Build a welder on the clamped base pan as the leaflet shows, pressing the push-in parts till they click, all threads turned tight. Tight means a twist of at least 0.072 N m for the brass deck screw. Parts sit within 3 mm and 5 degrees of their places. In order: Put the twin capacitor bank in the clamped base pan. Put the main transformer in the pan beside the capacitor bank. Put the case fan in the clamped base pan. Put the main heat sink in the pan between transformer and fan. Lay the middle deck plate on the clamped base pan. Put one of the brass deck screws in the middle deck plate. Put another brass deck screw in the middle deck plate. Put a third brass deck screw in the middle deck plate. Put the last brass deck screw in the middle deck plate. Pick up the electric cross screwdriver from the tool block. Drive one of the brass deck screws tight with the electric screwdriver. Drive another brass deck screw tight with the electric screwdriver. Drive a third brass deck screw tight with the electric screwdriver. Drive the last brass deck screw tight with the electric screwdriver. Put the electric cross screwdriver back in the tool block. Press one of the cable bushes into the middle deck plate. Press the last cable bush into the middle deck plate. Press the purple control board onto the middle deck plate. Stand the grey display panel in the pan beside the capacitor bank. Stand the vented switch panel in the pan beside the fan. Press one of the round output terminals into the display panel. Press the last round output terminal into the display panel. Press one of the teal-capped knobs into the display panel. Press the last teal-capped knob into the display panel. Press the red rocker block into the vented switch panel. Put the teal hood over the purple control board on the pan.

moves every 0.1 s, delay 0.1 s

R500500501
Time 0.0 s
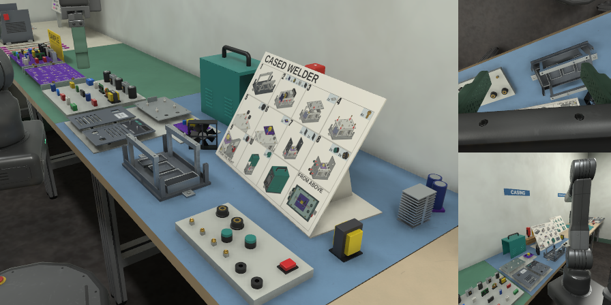C526 R429554458500600500469500595110e356468509

R499497501
R499490501e499491500
R499481501e500482500
R500477500e500478500
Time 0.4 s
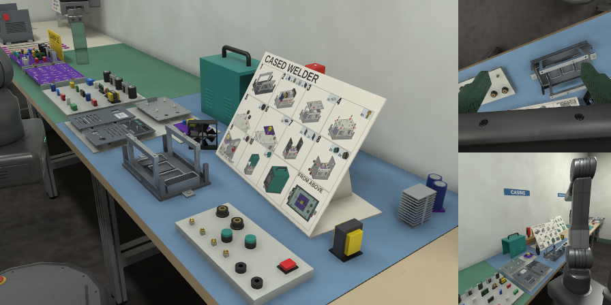C526 R429551458500600500469500595110e356467509

R500477500e500479500
R499480501e500479500
R499486501e501482500
hold
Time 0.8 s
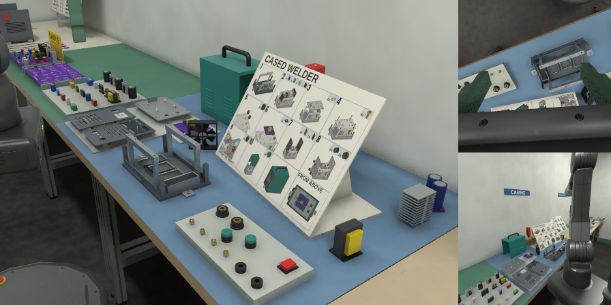C526 R429542458500600500469500595110e356457509

hold
R500500501
hold
hold
B500499500
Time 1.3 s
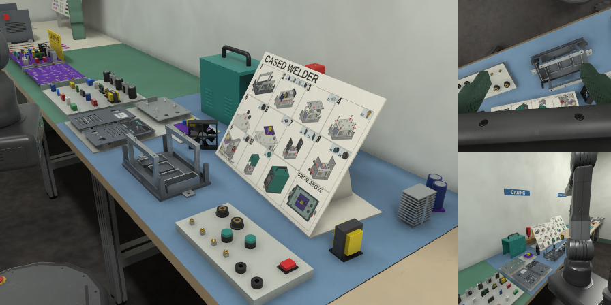C526 R429542458500600500469500595110e357455509

B501495501
B503488504
B504480506
B506472507
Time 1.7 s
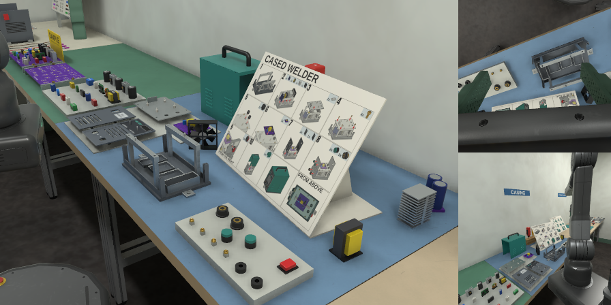C526 R430541457500600500469500595110e358455507

B507466509
B509460511
B510454513
B511449514
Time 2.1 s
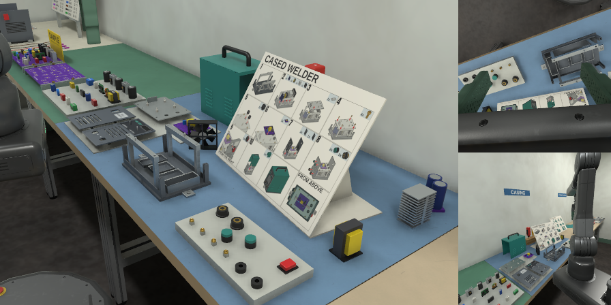C526 R439541447500600500466500594110e365455495

B512444516
B514440517
B515436518
B515434518
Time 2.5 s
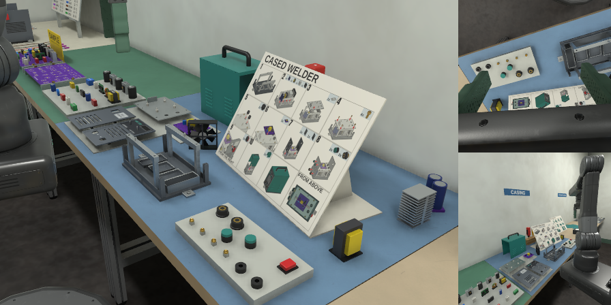C526 R454541431500600500462500592110e378455476

B515432519
B515430519
B516429519
B516430519
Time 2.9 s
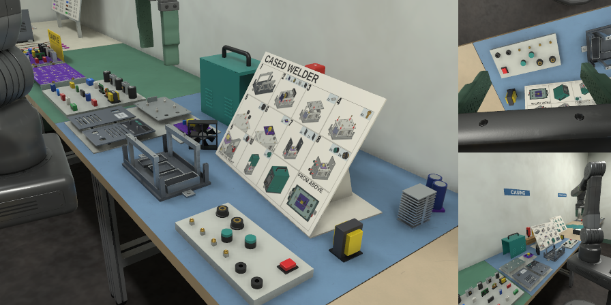C526 R474541412500600500456500590110e396455453

B516431520
B515433519
B515435518
B514439517
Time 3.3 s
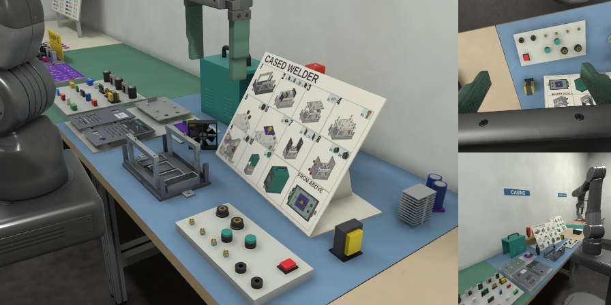C526 R496542394500600500451500587110e415455430

B513442516
B511447515
B510452513
B509458512
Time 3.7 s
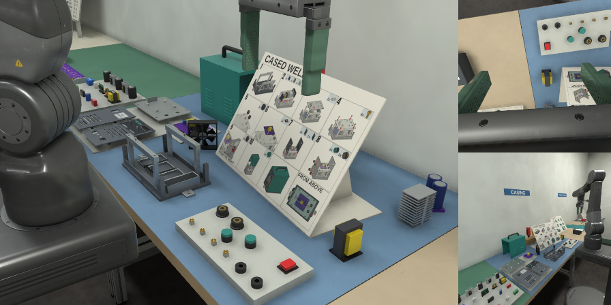C526 R515542380500600500447500585110e432455412

B508464510
B507471508
B505477506
B503484504
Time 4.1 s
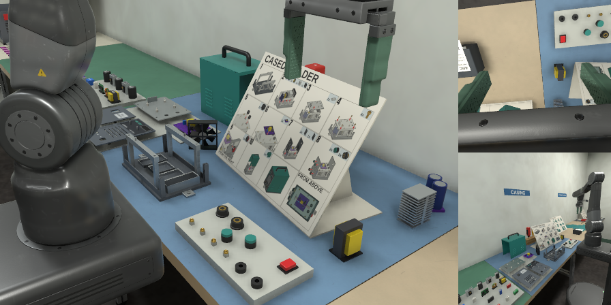C526 R527542372500600500444500583110e444455401

B501492502
hold
hold
hold
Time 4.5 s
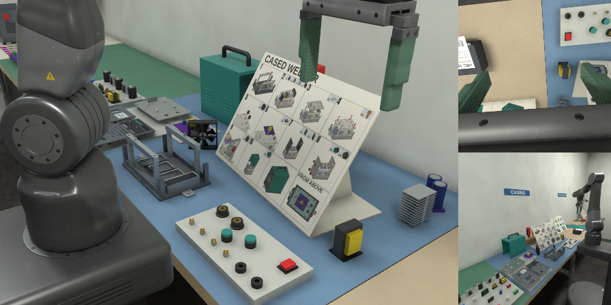C526 R530542369500600500444500583110e447455398

hold
R505500506500498500500
R511499514500495500460
R520500525500492500460
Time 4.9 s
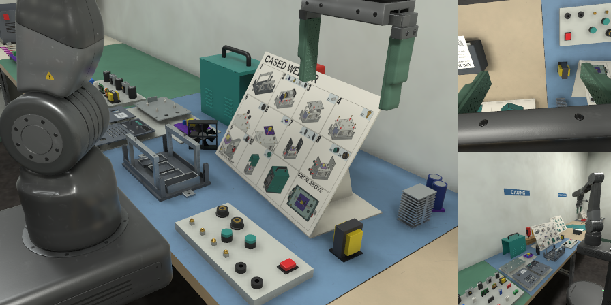C526 R531541370500600500443500582110e447455398

R528500533500489500460
R533500538500487500500
R535500540500486500460
R536500541500486499467
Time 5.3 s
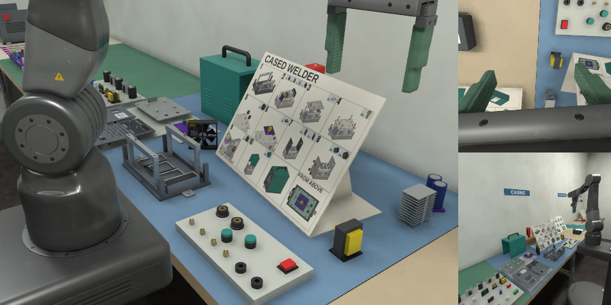C526 R542541383499600500431500572084e456456400

R535499541501486499500
R534499540501486500500
R534500540500486500500
R534505539500486499500
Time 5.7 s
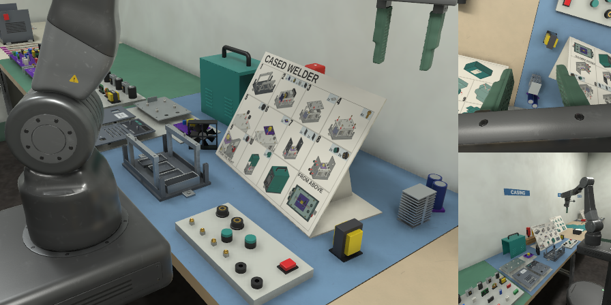C526 R558541400499600500417500556051e469460405

R532512537501486499500
R528522533501486500500
R526530530500486500500
R524534528500486499500
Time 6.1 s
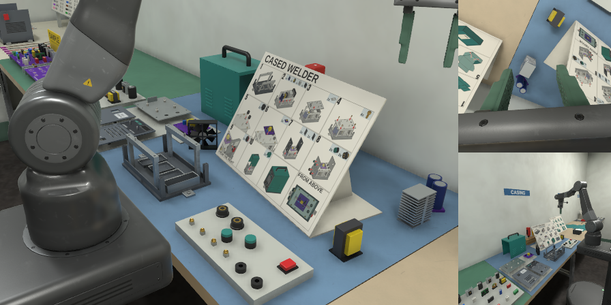C526 R573547416499600500407499537051e483466411

R523536528501486499500
R523537527501486499500
R524538528500487499500
R524538528500490500500
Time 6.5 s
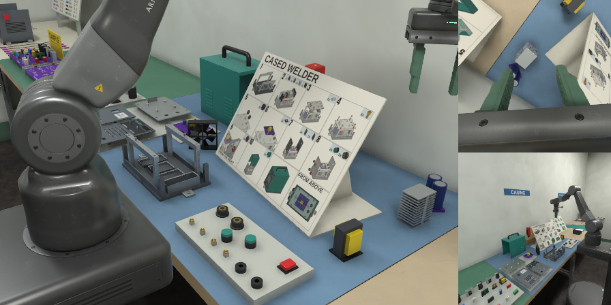C526 R584563428500600500401500517051e496475419

R523538528500494500500
R523537527500497499500
R523537527
R524537528
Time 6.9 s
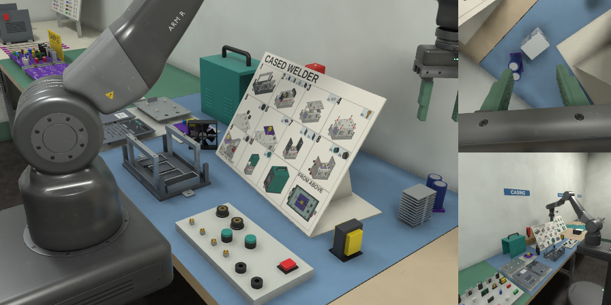C526 R595580440499600499400500506051e509489427

R524538527
R521539525
R518540522
R512541515
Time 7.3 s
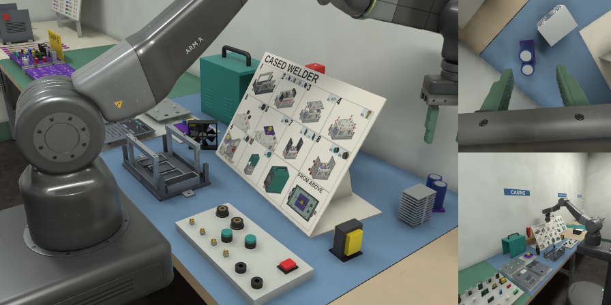C526 R606597452500600499400500506051e520506435

R506540508
R502530503
R500519501
R499508500
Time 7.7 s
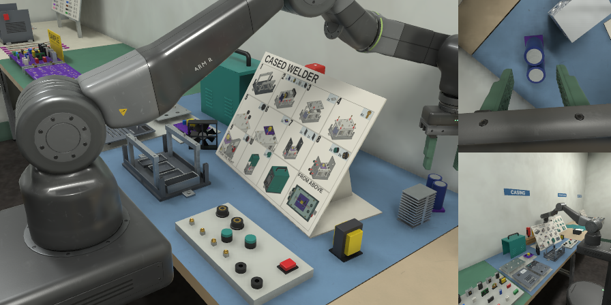C526 R610613456500600499400500506051e526518439

hold
hold
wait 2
R498499500
R498498500
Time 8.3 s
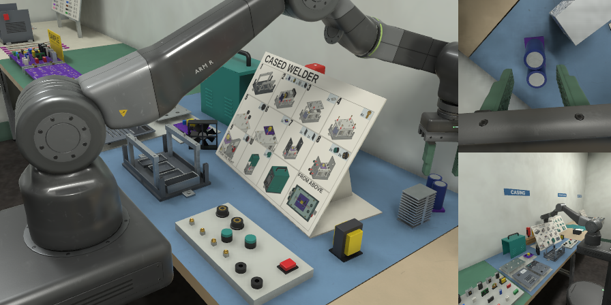C526 R610616456500600500400500506051e526519439

R498498500
hold
hold
R499506501
R500514503501500500500
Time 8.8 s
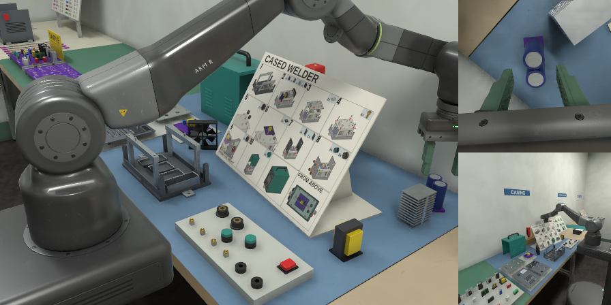C526 R609615456500600500400500506051e526519439

R500520504
R500521503
R499518502
R499512501
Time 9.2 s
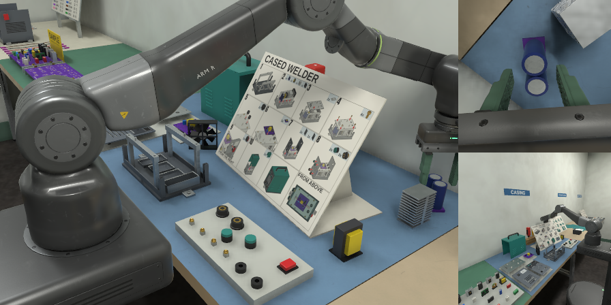C526 R610623457500600500400500506051e528524440

R499505500
hold
hold
R499499500500500500460
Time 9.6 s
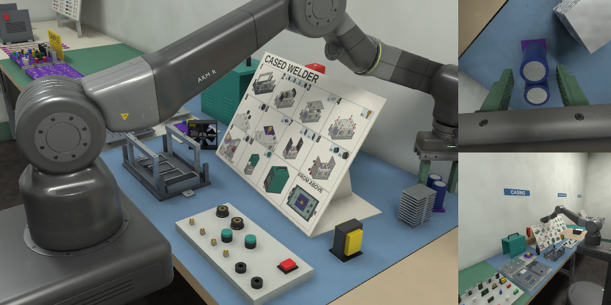C526 R610627458500600500400500506051e529526440

R499499500500500500460
R499499500500500500460
hold
R499499500500500500463
hold
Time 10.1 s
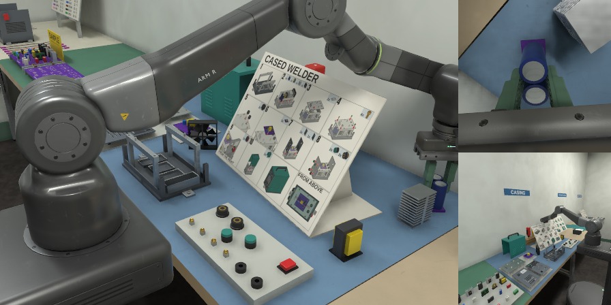C526 R610627458500600500400500506028e529526440

hold
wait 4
R499495500
R499488500
R499473500
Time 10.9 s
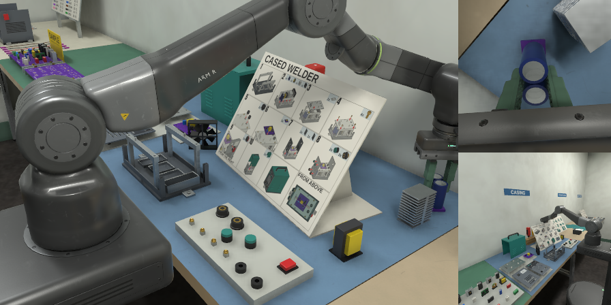C526 R610626458500600500400500506027e529526440

R498460499
R495446498
R491439497500501500500
R484436496500504500500
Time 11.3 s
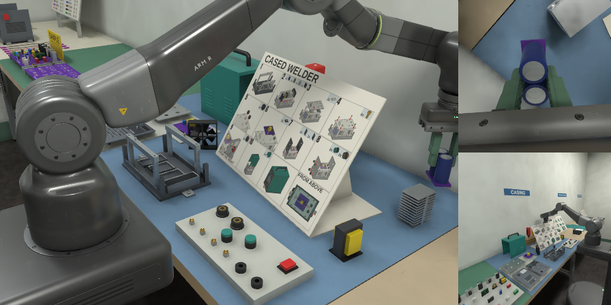C526 R609607457500600501400500506027e525517439

R476436495500506500500
R471436493499507500500
R469437492499507501500
R469438492500507501500
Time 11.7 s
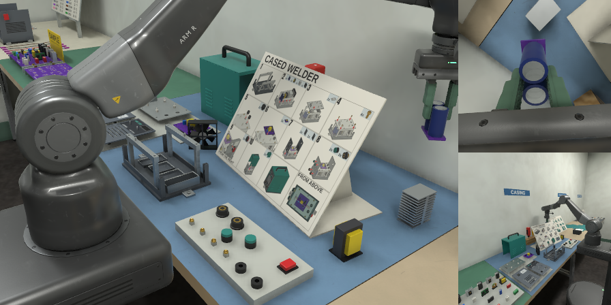C526 R599580455500600500401500515027e514497435

R468439492500507500500
R466441492500507500500
R463446495500507501500
R456459502500507501500
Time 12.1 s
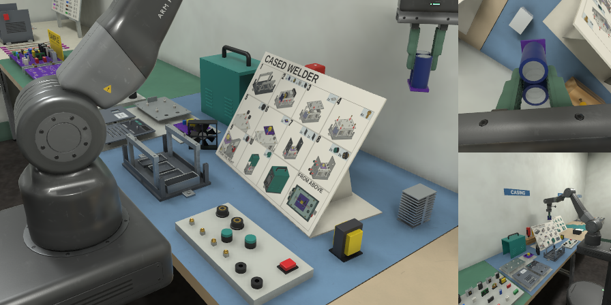C526 R585554452501600500403500525027e498480429

R448474509500508500500
R439487514500508500500
R434495517500507501500
R433499519500507501500
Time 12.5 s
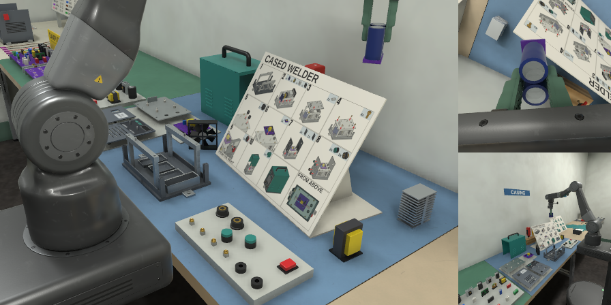C526 R562545456500600500407500536027e479467425

R433500519500507500500
R433499519500507500500
R433499518500507501500
R433499518500507501500
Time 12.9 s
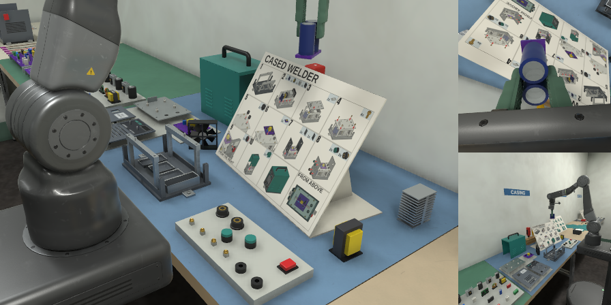C526 R533545465501600500411501546027e459459420

R433499519500507501500
R433499519500507501500
R433499519501508501500
R433499519501508500500
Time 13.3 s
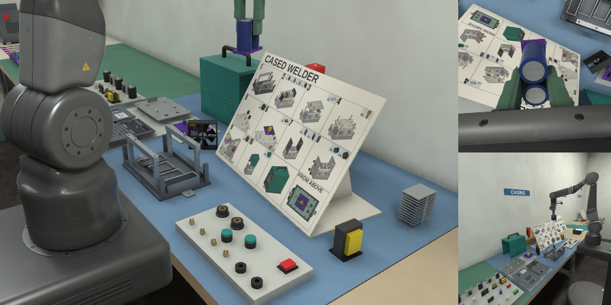C526 R504545473500600500417500555027e444456413

R434500519500507500500
R437504519500507501500
R442510520500507501500
R452525522501507501500
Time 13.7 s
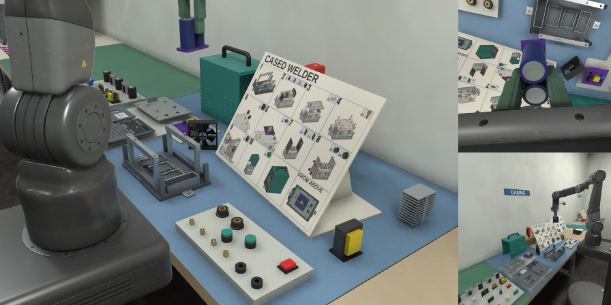C526 R476546482501600500424501564027e437455405

R463540523501507501500
R472552523500507501500
R477559524500507501500
R479562524501507501500
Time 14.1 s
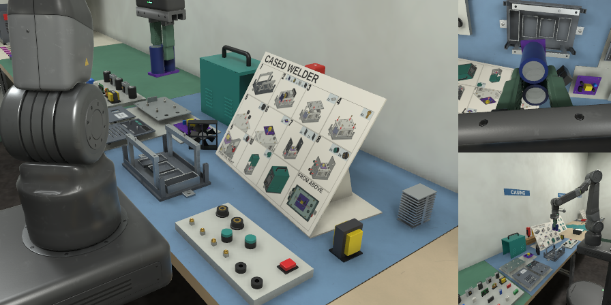C526 R461565491500600500431500572027e437456415

R479562524501507500500
R479562523500507500500
R480562522500507500500
R485561518501506500500
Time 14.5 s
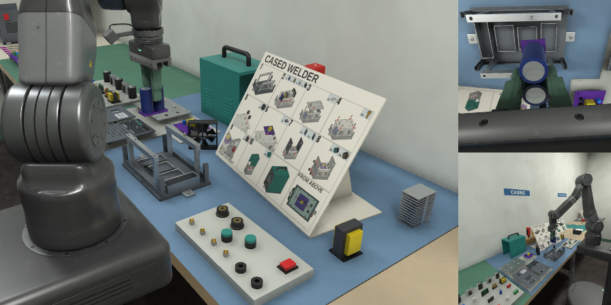C526 R452592501500600499439501579027e436462439

R490558513501504501500
R495550507501502501500
R498540503
R500526500
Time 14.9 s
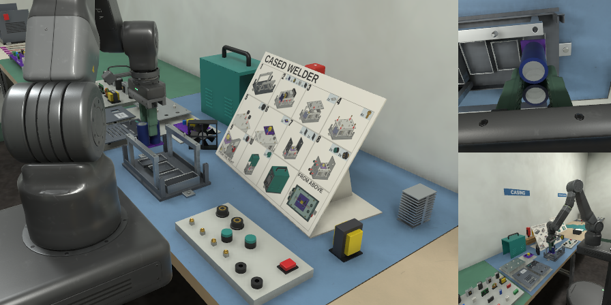C526 R448615506500600500443500582027e433474462

R500515499
R500506499
hold
hold
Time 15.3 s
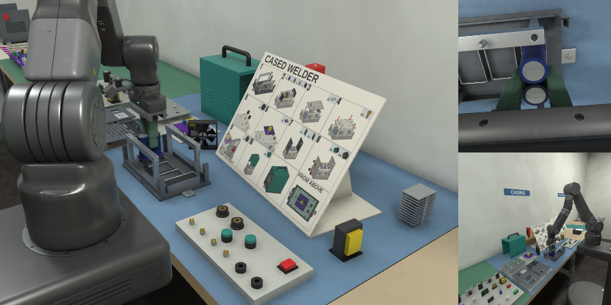C526 R448621506500600500443500582027e433479468

hold
hold
R501500499
R502500499
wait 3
R500501499500500499500
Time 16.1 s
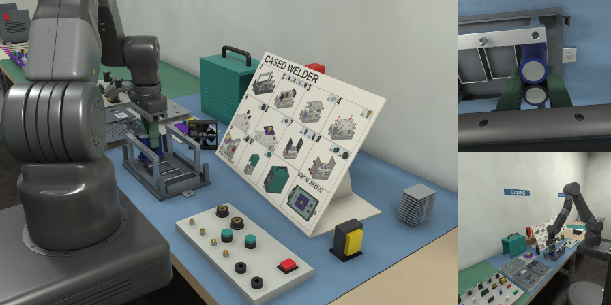C526 R448621506500600500443500582027e433479468

R500503500501499499500
R500506500501499499500
R501508499
R501508499
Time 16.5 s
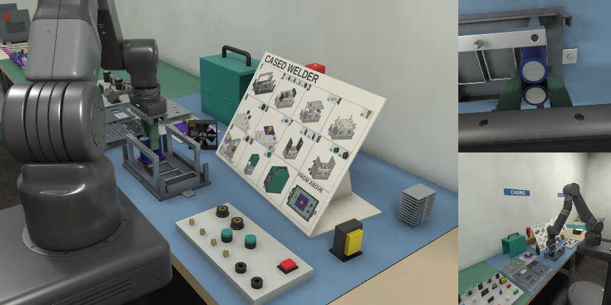C526 R448623506501600501442500582027e433480470

R500506498
hold
hold
R500499499
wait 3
R500499499500500500510
R500499499500500500508
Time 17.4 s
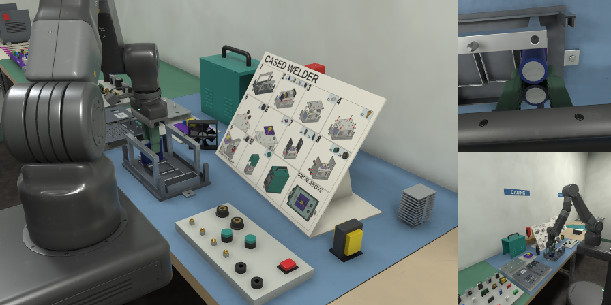C526 R449625507501600501442500582027e433482472

hold
hold
R500498499
R500494499
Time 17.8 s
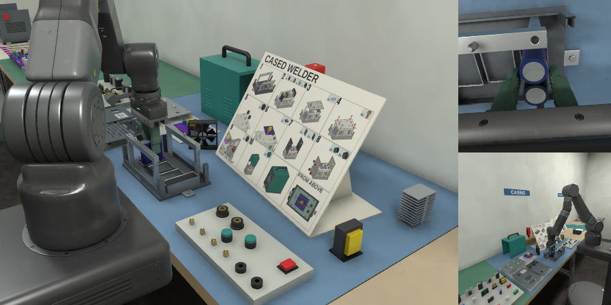C526 R449625506501600501442500582035e433482472

R500486498
R501477496500501500500
R505472491500503500500
R513474481500507500500
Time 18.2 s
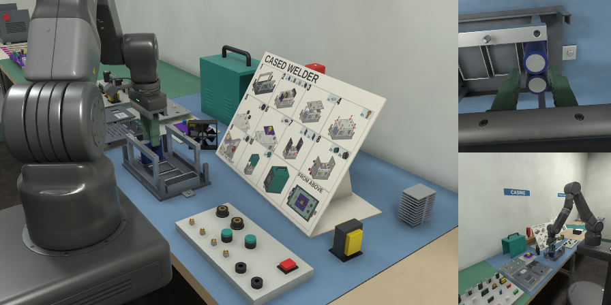C526 R449618506501600501443500582035e433478467

R521480472500511500533
R527487464500515500500
R531491459500517500500
R532492457500518500500
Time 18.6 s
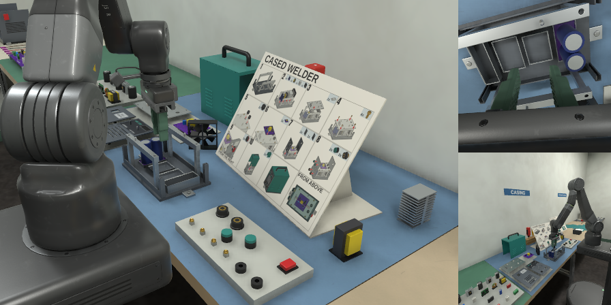C526 R458610493501600501459500591039e438470456

R532493457500518500500
R532493457500518500500
R533493457499518500500
R533493457499518500500
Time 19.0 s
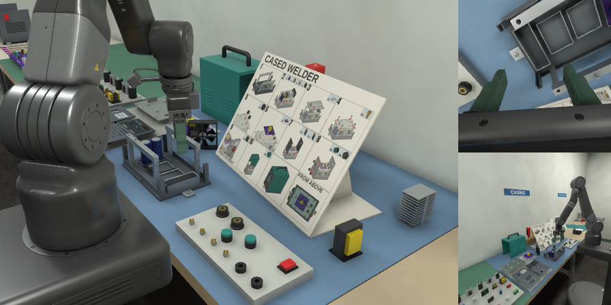C526 R472607474501600501485499599068e446465445

R532493458500518500500
R533493458500518499500
R534494459499518499500
R537496463499518500500
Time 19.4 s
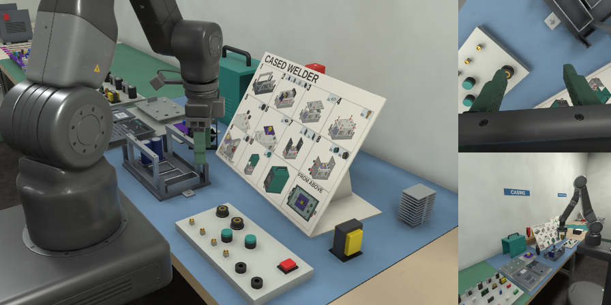C526 R486604456501600501512499599068e453462435

R541499468500517500500
R545501472500517500500
R547502474499518499500
R548502475499518499500
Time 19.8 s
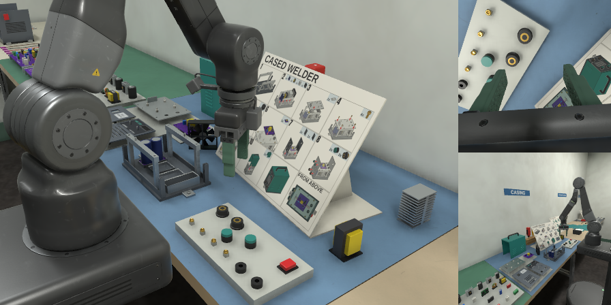C526 R504604442500600501538499592068e463462428

R548502475499518500500
R549502475500518500500
R548503475500518499500
R548503475499517499500
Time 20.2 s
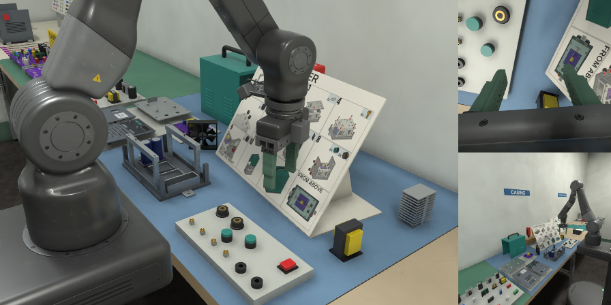C526 R524605431500600501562500579068e477466424

R548502475499517500500
R546503476500517500500
R541507478500516499500
R532513482500513499500
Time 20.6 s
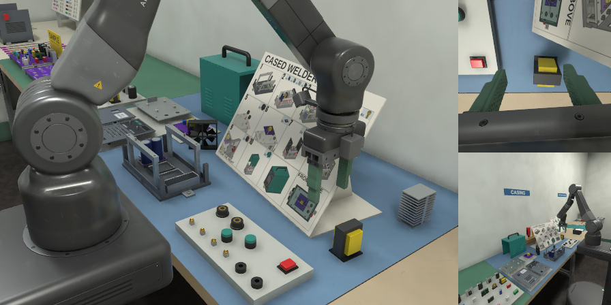C526 R544607420499600500580500560068e490471419

R522517488500508499500
R511517494500504500500
R503513499
hold
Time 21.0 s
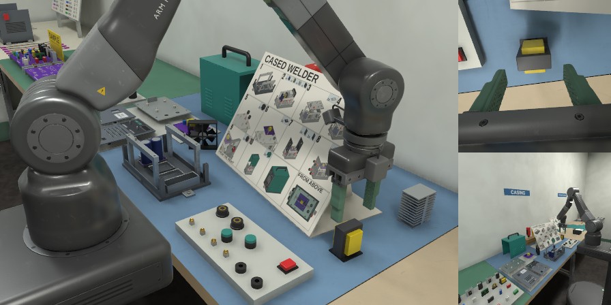C526 R553614415499600501586500551068e500478418

R498501500
hold
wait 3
R498499501
hold
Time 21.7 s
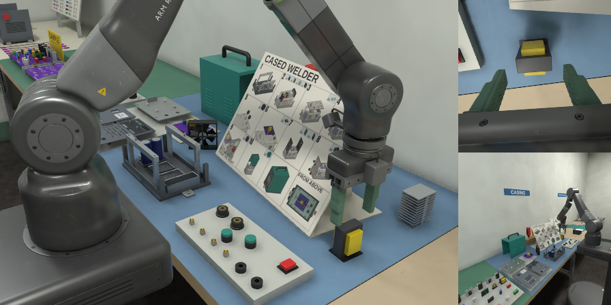C526 R553615415500600501586500552068e501479418

hold
hold
R498505499
R497511499
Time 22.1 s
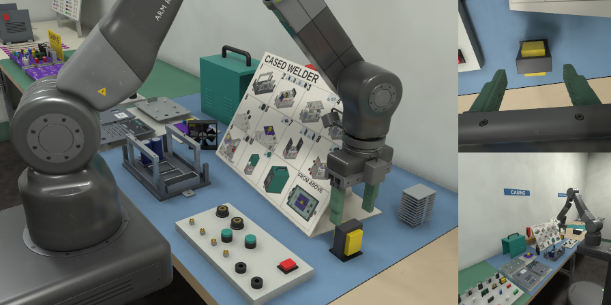C526 R553615416500600501586500552068e501479418

R498517499499500499500
R498518499
R498515500
R499509500
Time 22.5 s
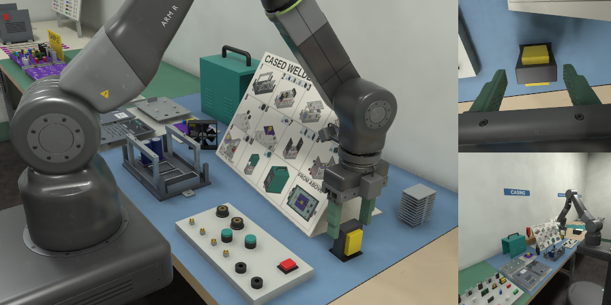C526 R552622415500600500586500552068e505483419

R499505500
hold
hold
R499498500500500500460
R499499500500500500460
